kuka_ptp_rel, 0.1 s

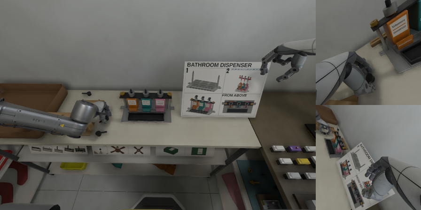R joints 103 104 -104 123 105 -42 -1, 549 -415 327, 0 0 -100, 82 57 0, 36, tips 14 24 134, 26 77 136, 7 77 135, -11 43 71. L joints 64 68 -112 119 9 -56 117, 557 297 14, 0 0 -100, -99 -16 0, 39, tips 14 -23 134, 26 -79 136, 7 -79 135, -11 -43 71. Torso joints 783. Base. Head 1 51. Camera 131 1 652, 63 1 -78, 2 -100 0

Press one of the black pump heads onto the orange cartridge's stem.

R: GRIP(36.6)
